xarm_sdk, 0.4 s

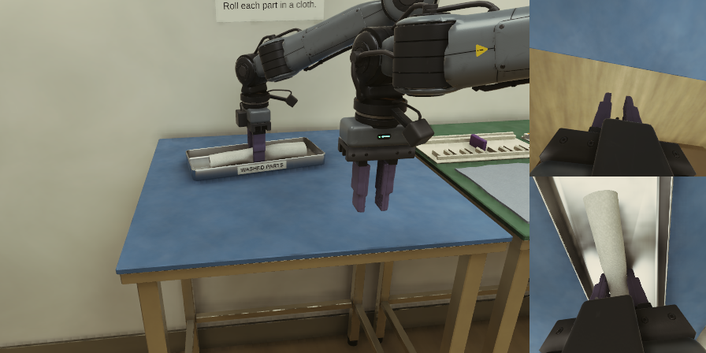R 342 -385 27, 0 0 -100, 17 -99 0, 33. L 216 61 115, 0 0 -100, -100 1 0, 24. Base. Camera 434 597 405, -10 -91 -41, -99 12 -2
right.set_servo_cartesian([341.8, -384.7, 27.4, 179.9, 0.2, 9.6])
right.set_gripper_position(298)
left.set_servo_cartesian([216.4, 61.1, 115.5, -179.7, 0.1, -90.3])
left.set_gripper_position(216)
base.move(0.0, 0.0, 0.0)

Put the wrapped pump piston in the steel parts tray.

right.set_servo_cartesian([343.8, -394.1, 19.2, 179.9, 0.1, 9.6])
right.set_gripper_position(488)
left.set_servo_cartesian([216.6, 60.8, 115.4, -179.7, 0.0, -90.3])
base.move(-0.2, -0.1, 0.0)
